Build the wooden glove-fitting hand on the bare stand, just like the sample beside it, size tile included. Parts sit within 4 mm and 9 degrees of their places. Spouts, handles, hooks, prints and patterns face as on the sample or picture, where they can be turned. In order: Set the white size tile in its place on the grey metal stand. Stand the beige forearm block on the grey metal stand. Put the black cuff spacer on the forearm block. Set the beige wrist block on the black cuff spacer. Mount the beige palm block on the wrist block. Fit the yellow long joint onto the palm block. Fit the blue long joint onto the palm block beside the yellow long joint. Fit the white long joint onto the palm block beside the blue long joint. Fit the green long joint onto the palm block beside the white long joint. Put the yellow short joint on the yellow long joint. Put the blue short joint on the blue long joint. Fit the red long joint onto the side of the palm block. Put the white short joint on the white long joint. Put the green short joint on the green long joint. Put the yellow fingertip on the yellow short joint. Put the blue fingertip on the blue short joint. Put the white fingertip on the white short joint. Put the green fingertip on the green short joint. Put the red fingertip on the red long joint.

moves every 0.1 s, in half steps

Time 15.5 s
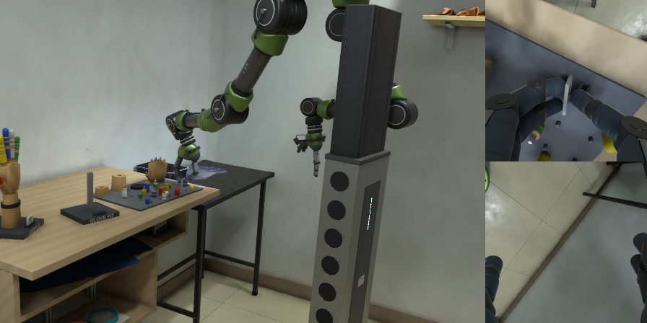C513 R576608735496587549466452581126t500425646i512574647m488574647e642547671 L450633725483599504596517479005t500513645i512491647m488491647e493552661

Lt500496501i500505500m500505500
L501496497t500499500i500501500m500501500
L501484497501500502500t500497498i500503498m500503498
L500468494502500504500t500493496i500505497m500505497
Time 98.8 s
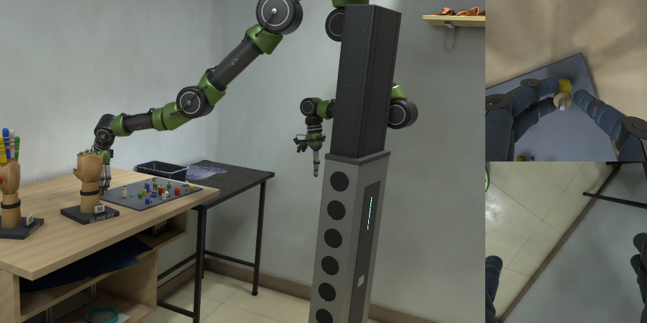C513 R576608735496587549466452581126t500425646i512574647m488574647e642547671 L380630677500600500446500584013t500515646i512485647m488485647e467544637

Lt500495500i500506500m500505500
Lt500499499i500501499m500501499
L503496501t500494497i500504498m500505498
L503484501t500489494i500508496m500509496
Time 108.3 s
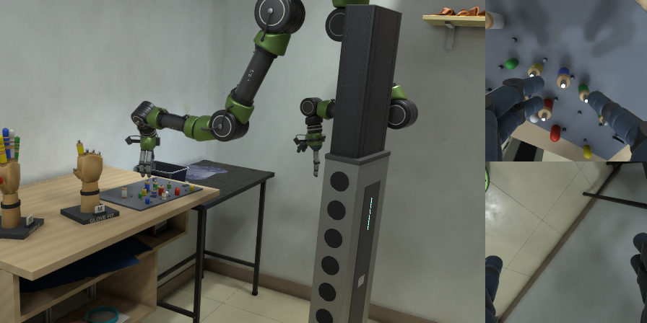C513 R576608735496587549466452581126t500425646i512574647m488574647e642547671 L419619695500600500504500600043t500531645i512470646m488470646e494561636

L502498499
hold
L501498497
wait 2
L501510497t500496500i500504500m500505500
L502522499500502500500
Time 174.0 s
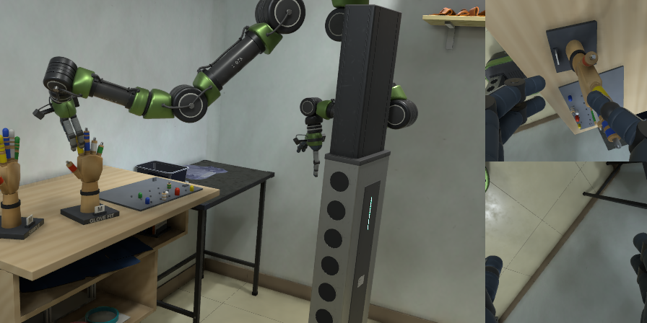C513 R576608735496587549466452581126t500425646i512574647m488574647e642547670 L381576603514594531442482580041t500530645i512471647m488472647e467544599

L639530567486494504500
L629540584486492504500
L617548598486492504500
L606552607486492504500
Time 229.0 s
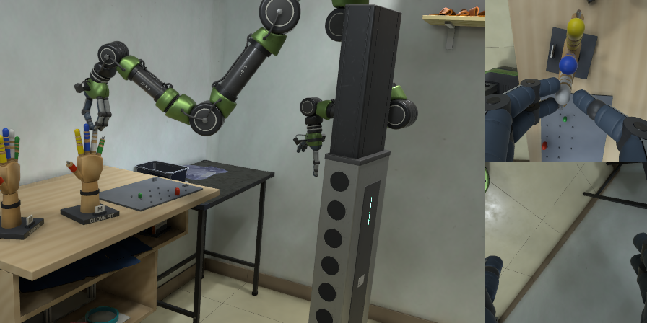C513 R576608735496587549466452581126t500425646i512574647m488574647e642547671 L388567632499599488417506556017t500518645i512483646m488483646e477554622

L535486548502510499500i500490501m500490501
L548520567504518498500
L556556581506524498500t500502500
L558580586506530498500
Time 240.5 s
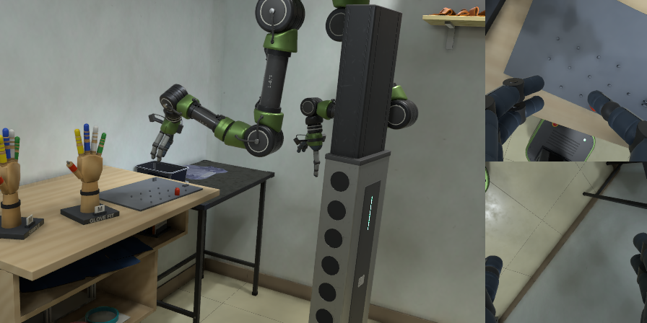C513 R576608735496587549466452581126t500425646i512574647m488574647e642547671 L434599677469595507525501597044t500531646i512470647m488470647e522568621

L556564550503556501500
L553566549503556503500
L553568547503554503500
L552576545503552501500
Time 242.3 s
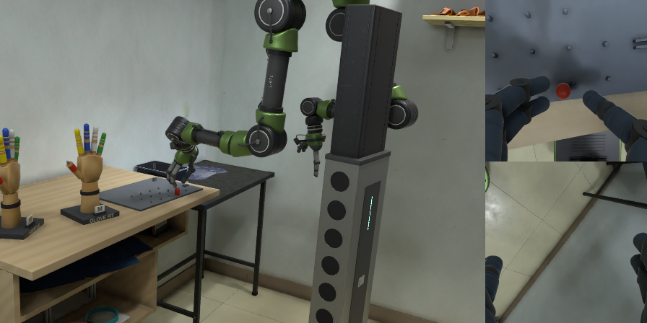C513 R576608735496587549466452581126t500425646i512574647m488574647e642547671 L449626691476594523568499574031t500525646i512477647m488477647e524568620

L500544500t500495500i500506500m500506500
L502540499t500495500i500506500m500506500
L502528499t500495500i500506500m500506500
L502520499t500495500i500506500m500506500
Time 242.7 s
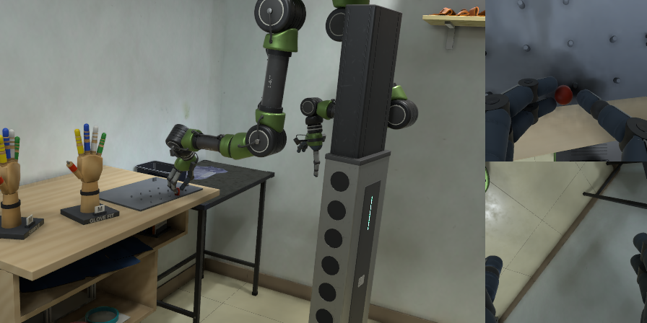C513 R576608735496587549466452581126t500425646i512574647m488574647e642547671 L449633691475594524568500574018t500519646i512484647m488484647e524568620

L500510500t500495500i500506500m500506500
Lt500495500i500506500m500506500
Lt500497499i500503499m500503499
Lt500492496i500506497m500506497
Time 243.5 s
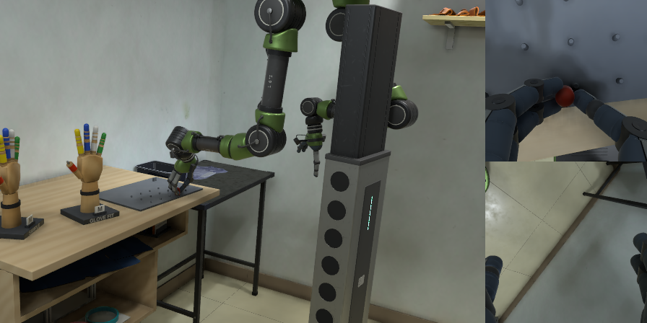C513 R576608735496587549466452581126t500425646i512574647m488574647e642547671 L449634691475594524568500574009t500514645i512488647m488489646e523568620

L497434493499498498500
L490408482500494496500
L478388464501484491500
L467380442500476485500
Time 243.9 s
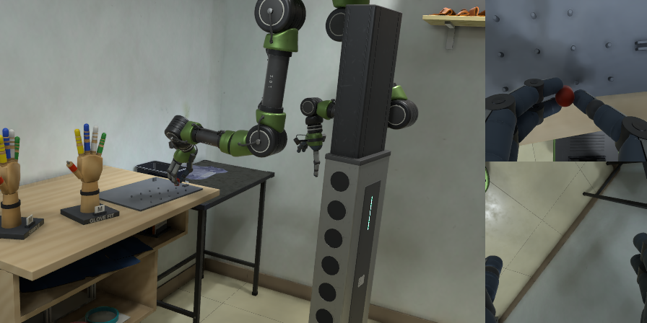C513 R576608735496587549466452581126t500425646i512574647m488574647e642547671 L448622689476594523566498575009t500514645i512488647m488489646e524568620

L454384422500466480500
L444394404501462478500
L436410390502458475500
L432424381502458475500
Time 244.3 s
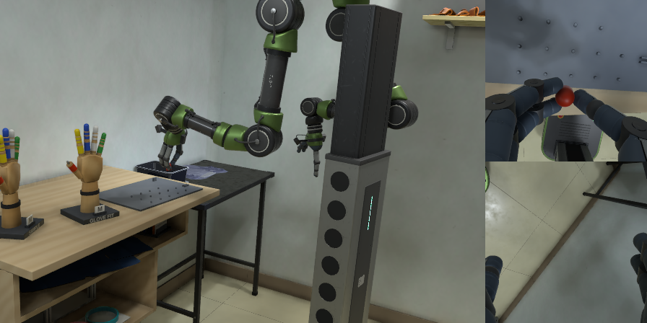C513 R576608735496587549466452581126t500425646i512574647m488574647e642547671 L441607678481596520553492585009t500514645i512488647m488489646e520568621

L427436374502458473500
L426444371502458473500
L425452369502456473500
L424458367502456475500
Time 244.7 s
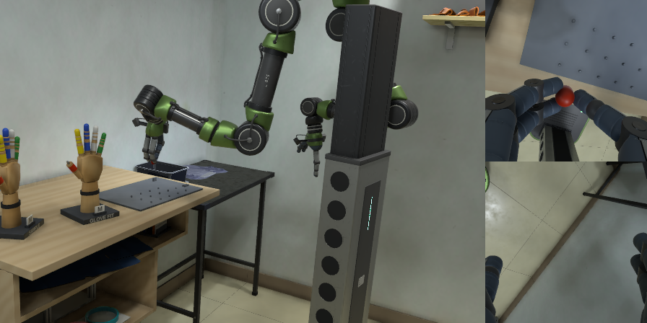C513 R576608735496587549466452581126t500425646i512574647m488574647e642547671 L429596657492598519528484595009t500514645i512488647m488489646e511567620

L424464367502456475500
L422466366501458476500
L420468367500458474500
L418468367500458474500
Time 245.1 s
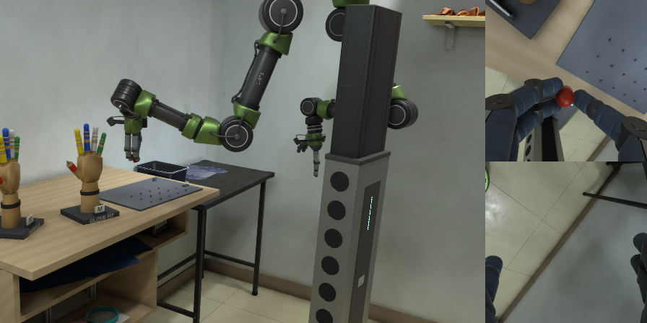C513 R576608735496587549466452581126t500425646i512574647m488574647e642547671 L417591637501598519503481598009t500514645i512488647m488489646e498564616

L417468370502458473500
L413468372502456475500
L408466376502456475500
L402466381501456476500
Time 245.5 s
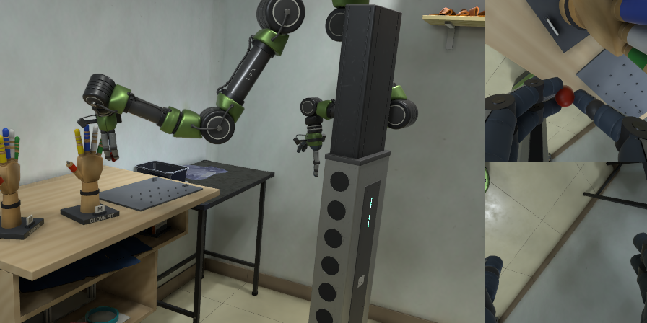C513 R576608735496587549466452581126t500425646i512574647m488574647e642547671 L403587617511597522478480596009t500514645i512488647m488489646e483557608

L393464391501458476500
L384466406501458476500
L371468437501460478500
L366474470502462480500
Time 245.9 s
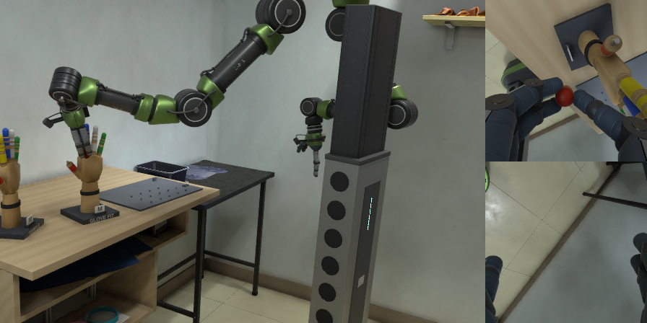C513 R576608735496587549466452581126t500425646i512574647m488574647e642547671 L386582602519595527455484588009t500514645i512488647m488489646e465542598

L379490506499470483500
L402508530500478489500
L444526541498486494500
L477534542499492498500
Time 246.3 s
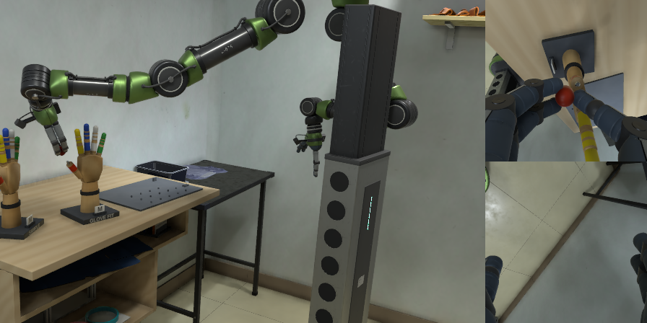C513 R576608735496587549466452581126t500425646i512574647m488574647e641547670 L369582604523593530442488581009t500514645i512488647m488489646e449523596

L500530530
hold
hold
hold
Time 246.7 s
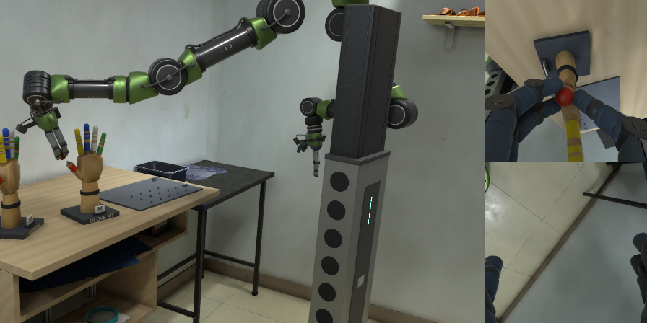C513 R576608735496587549466452581126t500425646i512574647m488574647e642547670 L368586607523593530441488580009t500514645i512488647m488489646e449523598

hold
hold
hold
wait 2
L505496502
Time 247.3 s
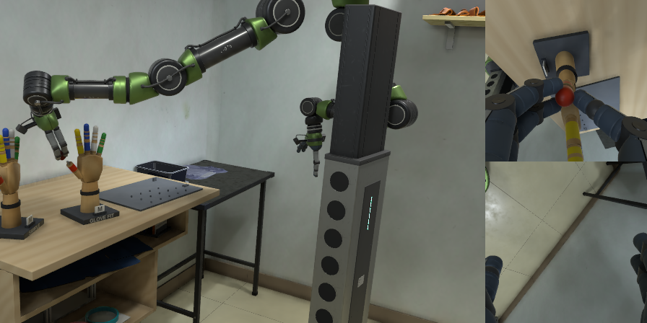C513 R576608735496587549466452581126t500425646i512574647m488574647e642547670 L368586608522593530441488580009t500514645i512488647m488489646e449524598

hold
L505496502
hold
hold
hold
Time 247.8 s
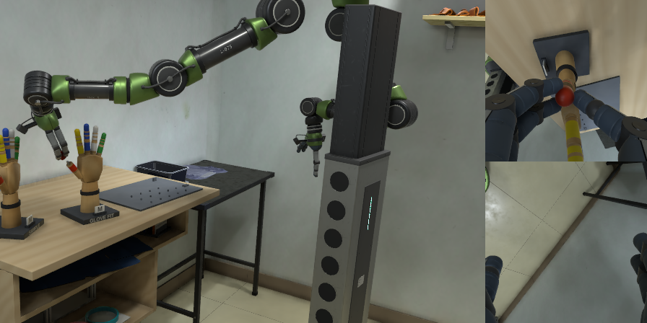C513 R576608735496587549466452581126t500425646i512574647m488574647e642547670 L368586608522593530441488580009t500514645i512488647m488489646e449524598

L510504504500498504500
L515508509500496506500
L517512510
L515512511502496504500
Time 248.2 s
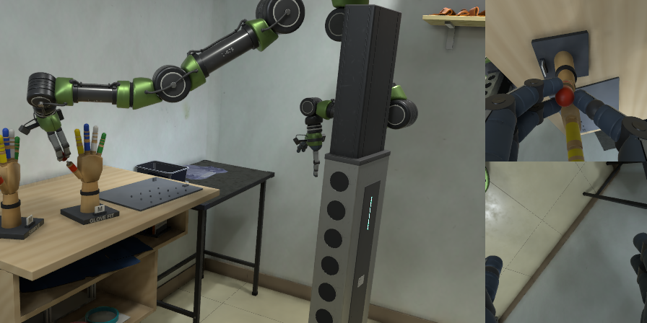C513 R576608735496587549466452581126t500425646i512574647m488574647e642547670 L370587609520593531440487579009t500514645i512488647m488489646e453529599

L513510510
L510510509
L509510507500500500500
L508510508499502498500
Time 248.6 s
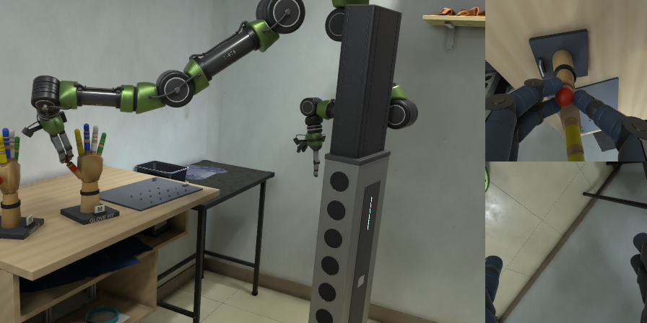C513 R576608735496587549466452581126t500425646i512574647m488574647e642547670 L371589610519593531439486578009t500514645i512488646m488489646e454532600

hold
hold
hold
hold
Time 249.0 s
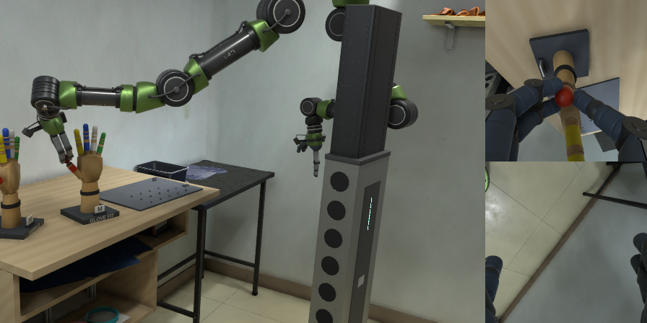C513 R576608735496587549466452581126t500425646i512574647m488574647e642547670 L371589610519593531440487579008t500514644i512488646m488489646e454531600

L504498500502500499500
L502490495
L498484490
L495478487
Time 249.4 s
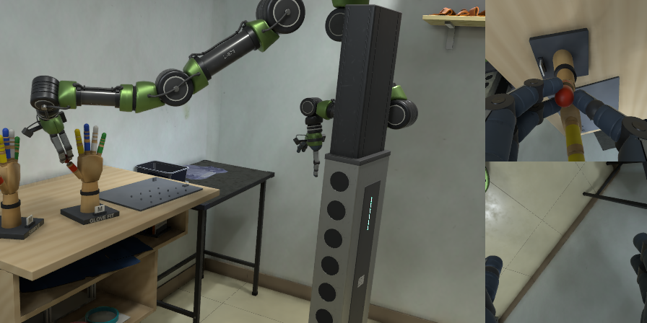C513 R576608735496587549466452581126t500425646i512574647m488574647e642547670 L371589610520593531440486579008t500514644i512488646m488489646e454531600

L495480489
L499486492499500503500
hold
Li500512495
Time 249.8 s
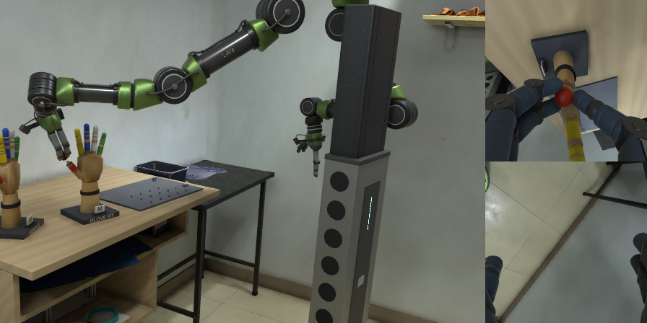C513 R576608735496587549466452581126t500425646i512574647m488574647e642547670 L370586608519593531440486579008t500514644i512488646m488489646e453529599

hold
hold
L503500503502500499500
L505504507504498498500
L508508508
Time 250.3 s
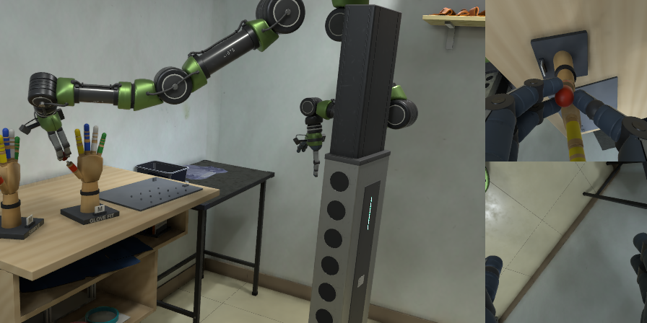C513 R576608735496587549466452581126t500425646i512574647m488574647e642547670 L370587608519593532440486578008t500514644i512488646m488489646e453529599

L508510509
L510512509
L508510509
L510510509499502498500
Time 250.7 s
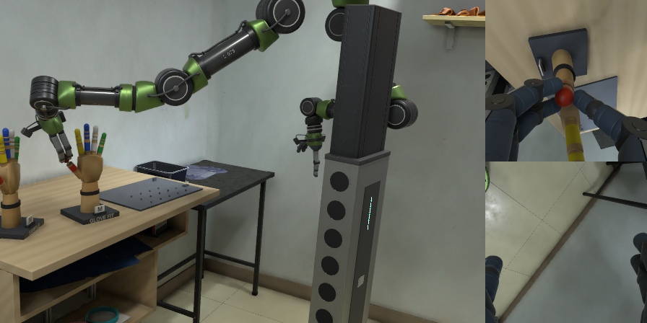C513 R576608735496587549466452581126t500425646i512574647m488574647e642547670 L370589610520592533439485578008t500514644i512488646m488489646e454531599

L508508508
L507506506501502497500
hold
hold
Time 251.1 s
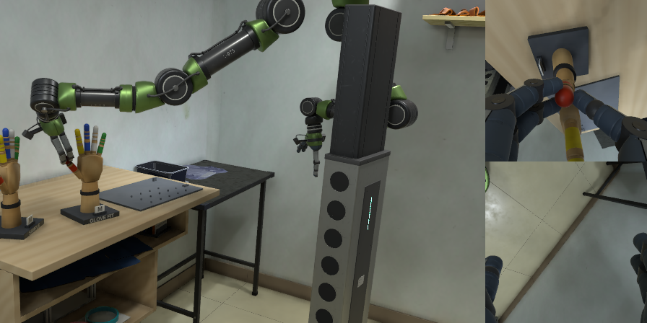C513 R576608735496587549466452581126t500425646i512574647m488574647e642547670 L371590610521592533439486578008t500514644i512488646m488489646e453530600

hold
hold
L505502502
L506506504499502498500
L509512507
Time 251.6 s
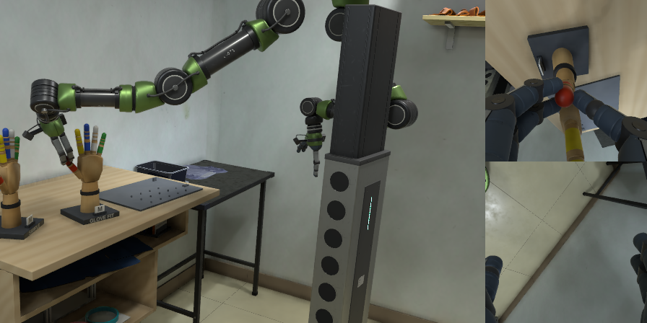C513 R576608735496587549466452581126t500425646i512574647m488574647e642547670 L371591611522592533440486579008t500514644i512488646m488489646e453530600

L509516507
L509514505
hold
hold
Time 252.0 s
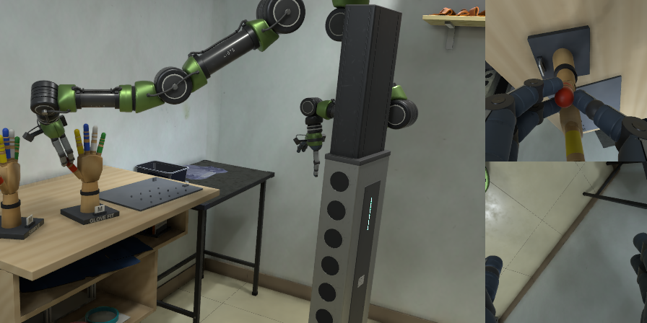C513 R576608735496587549466452581126t500425646i512574647m488574647e642547670 L371592611522592533440486579008t500514644i512488646m488489646e453530600

hold
L507508506
Lt500494498i500506498m500505498
L506506504t500501500i500501500m500501500
L506502504t500502500i500499500m500499500
L505500502t500502500i500497500m500497500
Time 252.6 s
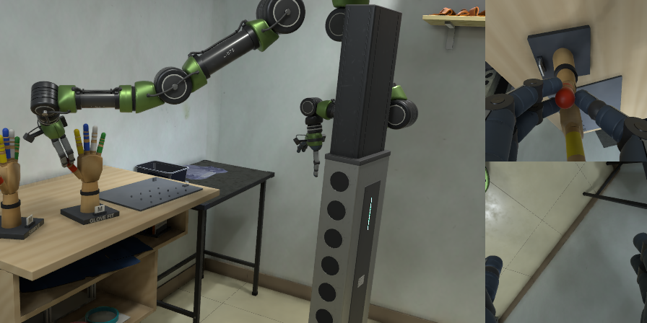C513 R576608735496587549466452581126t500425646i512574647m488574647e642547670 L372592611522592533440486579011t500516645i512488647m488488646e453530600

L500488496t500503500i500496500m500496500
L492474486t500508500i500490500m500489500
L498460470t500516501i500483500m500481500
L520450455t500520501i500479500m500478500
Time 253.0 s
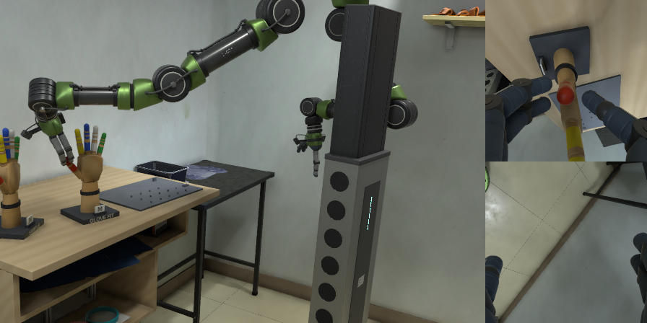C513 R576608735496587549466452581126t500425646i512574647m488574647e642547670 L371589609522592532440487579037t500528645i512474647m488474647e452528599

L554448443t500514500
L586450437m500492500
L601460442
L595470453t500501500
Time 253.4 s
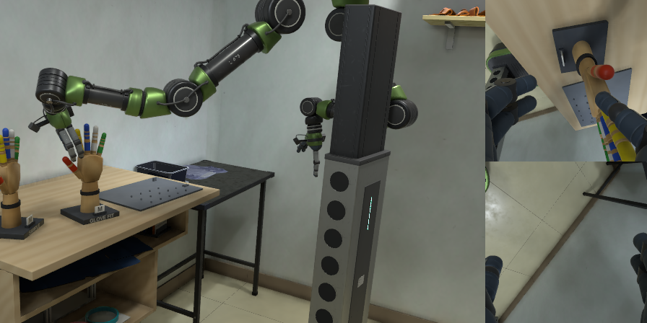C513 R576608735496587549466452581126t500425646i512574647m488574647e642547670 L382582599521592532440486579059t500538645i512463646m488463647e461537596

L574482469501500497500
L545490483
hold
hold
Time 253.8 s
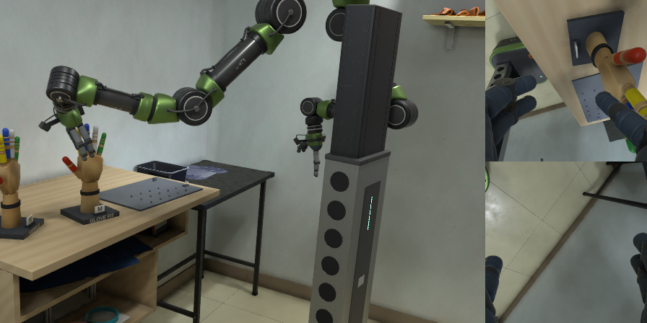C513 R576608735496587549466452581126t500425646i512574647m488574647e642547671 L389580596522592533440487579059t500539645i512462646m488463647e467543595

hold
hold
hold
hold
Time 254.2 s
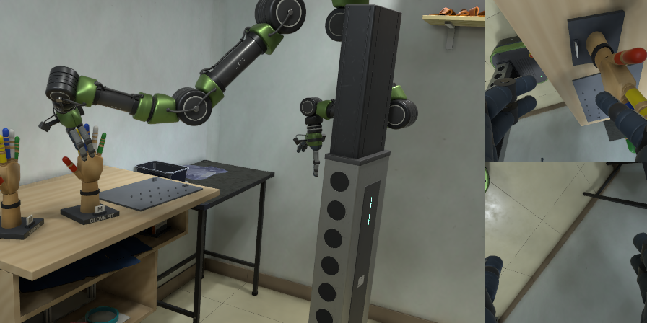C513 R576608735496587549466452581126t500425646i512574647m488574647e642547671 L389580596523592533440487579059t500539645i512462646m488463647e467543595

hold
hold
hold
hold
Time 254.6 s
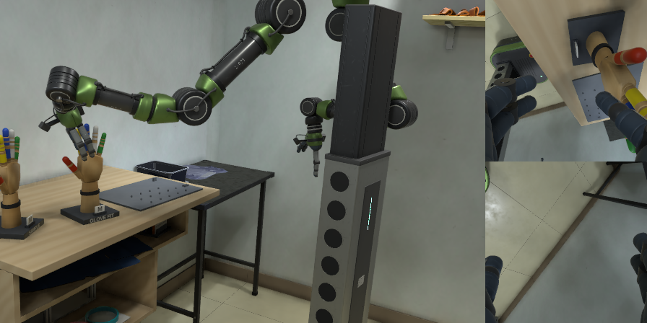C513 R576608735496587549466452581126t500425646i512574647m488574647e642547671 L389580596523592533440487579059t500539645i512462646m488463647e467543595

done
